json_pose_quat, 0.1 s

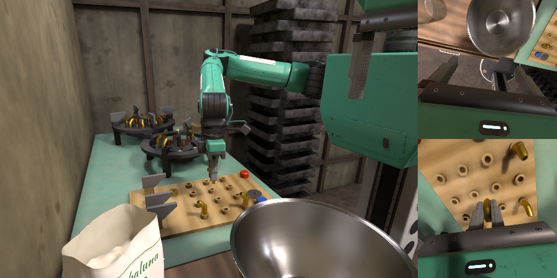R 562 -139 89, 1 0 -100, 24 97 0, 14. L 507 278 377, 0 0 -100, 0 -100 0, 110. Base. Camera 828 445 420, -38 -87 -32, -92 40 0
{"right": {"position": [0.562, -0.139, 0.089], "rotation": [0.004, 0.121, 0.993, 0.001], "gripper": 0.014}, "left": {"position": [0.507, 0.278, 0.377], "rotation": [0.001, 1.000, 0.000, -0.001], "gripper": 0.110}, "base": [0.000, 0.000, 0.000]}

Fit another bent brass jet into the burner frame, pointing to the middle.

{"right": {"position": [0.566, -0.166, 0.101], "rotation": [0.004, 0.207, 0.978, 0.000], "gripper": 0.000}}
